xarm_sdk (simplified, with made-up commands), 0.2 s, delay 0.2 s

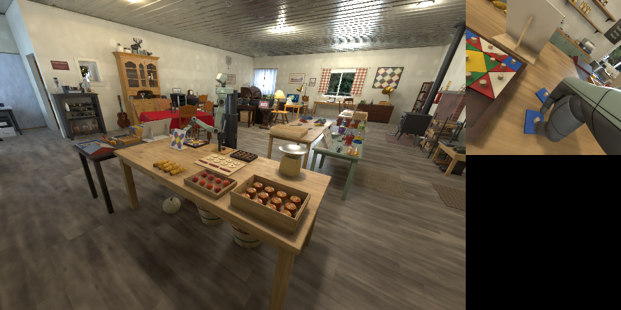R 474 -275 42, 1 0 -100, 99 -17 1, 9, tips 20 36 149, 21 77 150, 8 52 89, -14 48 79. Base. Camera 2026 1592 756, -76 -53 -38, -58 81 3
arm.set_servo_cartesian([473.6, -275.0, 41.8, 179.5, -0.1, 80.2])
arm.set_gripper_position(68)
arm.move_thumb(19.6, 36.0, 148.5)
arm.move_index(20.9, 76.7, 150.1)
arm.move_middle(8.4, 52.0, 89.3)
arm.move_ring(-13.6, 48.3, 79.3)
base.move(0.0, 0.0, 0.0)

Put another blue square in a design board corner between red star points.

arm.set_servo_cartesian([474.1, -275.0, 27.3, 179.4, 0.0, 80.2])
arm.move_thumb(19.6, 35.8, 148.5)
arm.move_index(20.8, 76.6, 150.0)
arm.move_middle(8.4, 52.0, 89.5)
arm.move_ring(-13.6, 48.3, 79.4)
base.move(-0.2, 0.0, 0.0)
